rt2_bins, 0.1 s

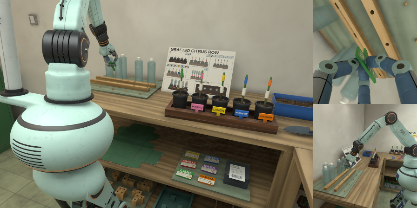R 586 212 164, 46 -1 -89, -45 86 -24, 1, tips 0 -8 144, 9 5 144, -6 2 143. Base. Camera -596 -547 474, 86 33 -39, 36 -93 2

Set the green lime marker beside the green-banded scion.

0 119 112 132 127 130 128 251 128 128 128 128 128 128 128 128 128 128 128 128
